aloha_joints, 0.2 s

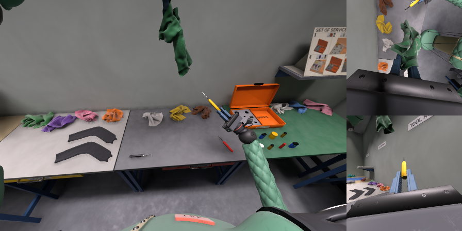R joints -11 24 12 122 131 -39 -100, 623 -328 1125, 63 65 43, 62 -75 23, 15. L joints 116 24 -81 92 117 -102 -21, 697 -37 1546, -1 -9 -100, -100 9 0, 18. Torso joints 819. Base. Head -5 44. Camera 143 -10 1582, 71 -6 -70, -9 -100 0
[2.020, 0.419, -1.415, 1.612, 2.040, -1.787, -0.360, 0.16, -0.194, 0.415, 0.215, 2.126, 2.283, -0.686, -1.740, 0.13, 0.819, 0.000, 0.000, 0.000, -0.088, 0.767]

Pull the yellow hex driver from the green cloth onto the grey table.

[2.020, 0.419, -1.415, 1.612, 2.040, -1.787, -0.361, 0.08, -0.269, 0.545, 0.205, 2.167, 2.252, -0.560, -1.620, 0.07, 0.819, 0.000, 0.000, 0.000, -0.088, 0.767]
